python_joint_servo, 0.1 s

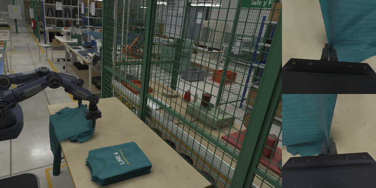R joints -8 71 -22 53 0 57 -90, 641 -200 63, 0 0 -100, 100 0 0, 3. L joints 22 79 53 54 -77 77 -62, 639 199 61, 0 0 -100, -100 0 0, 3. Torso joints 585. Base. Camera 198 -1622 904, 48 81 -35, 87 -48 8
right.servo_j([-0.132, 1.238, -0.376, 0.924, 0.003, 1.002, -1.570])
right.gripper.move(0.003)
left.servo_j([0.383, 1.381, 0.930, 0.938, -1.337, 1.347, -1.088])
left.gripper.move(0.003)
torso.move(0.585)
base.move(0.000, 0.000, 0.000)

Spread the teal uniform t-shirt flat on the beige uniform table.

right.servo_j([-0.131, 1.241, -0.375, 0.918, 0.004, 1.006, -1.571])
right.gripper.move(0.002)
left.servo_j([0.381, 1.382, 0.930, 0.932, -1.336, 1.349, -1.091])
left.gripper.move(0.002)
base.move(0.035, 0.000, 0.000)
